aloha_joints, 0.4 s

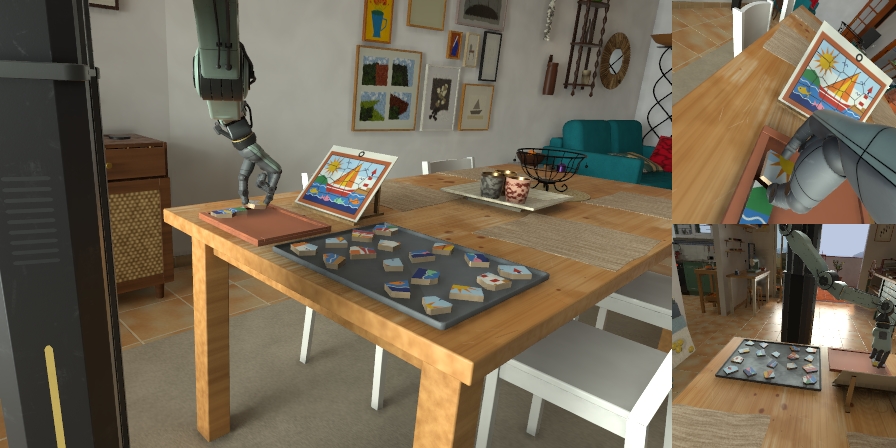R joints -78 42 40 -26 -72 74, 276 652 46, -16 -3 -99, 97 18 -16, 27, tips 19 25 149, 19 87 150, 8 54 75, -14 51 67. Torso joints 698. Base. Camera -23 -691 371, 36 89 -27, 93 -36 5
[-1.367, 0.732, 0.692, -0.455, -1.265, 1.283, 0.23, 0.019, 0.025, 0.149, 0.019, 0.087, 0.150, 0.008, 0.054, 0.075, -0.014, 0.051, 0.067, 0.698, 0.000, 0.000, 0.000]

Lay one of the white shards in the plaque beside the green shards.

[-1.368, 0.748, 0.628, -0.463, -1.222, 1.308, 0.10, 0.020, 0.036, 0.147, 0.021, 0.076, 0.148, 0.008, 0.054, 0.075, -0.013, 0.051, 0.068, 0.698, 0.000, 0.000, 0.000]
